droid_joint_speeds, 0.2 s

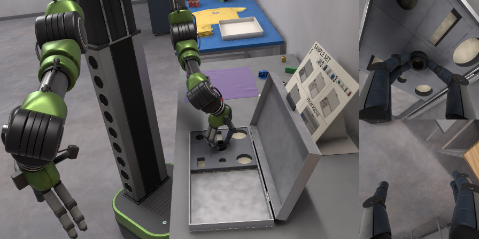R joints 42 64 23 -28 -116 -47, 529 -683 285, 0 0 -100, 100 0 0, 126, tips 0 -75 146, 12 74 147, -12 74 147. L joints -41 22 58 -35 -95 -66, 486 -54 46, -1 -3 -100, 33 94 -3, 33, tips 0 25 144, 12 -25 146, -12 -25 146. Torso joints 761. Base. Camera 1084 -831 778, -61 59 -53, 74 66 -12

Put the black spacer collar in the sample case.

[0.00, 0.02, -0.03, 0.00, 0.01, 0.01, 0.00, 0.000, 0.000, 0.000, 0.000, 0.000, 0.000, 0.000, 0.000, 0.000, 0.00, 0.02, -0.08, 0.00, 0.05, 0.04, 0.86, 0.000, 0.000, 0.000, 0.000, 0.000, 0.000, 0.000, 0.000, 0.000, 0.000, 0.000, 0.000, 0.00]
